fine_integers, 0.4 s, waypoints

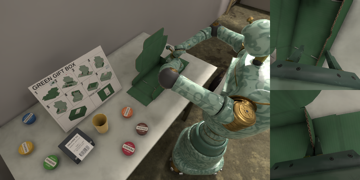R 518 -239 919, 36 -6 -93, -16 -99 0, 3. L 472 -42 974, 35 -18 -92, -93 7 -37, 71. Base. Camera 243 724 1835, 32 -53 -79, -86 -50 -1
51779,-23885,91942,30415,-2453,5832,305,47219,-4151,97373,-19661,21906,-5700,7080,0,0,0

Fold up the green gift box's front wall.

51507,-23894,91015,30538,-2178,5657,0,50920,-4288,95843,-19067,22420,-5807,7038,-6,5,1
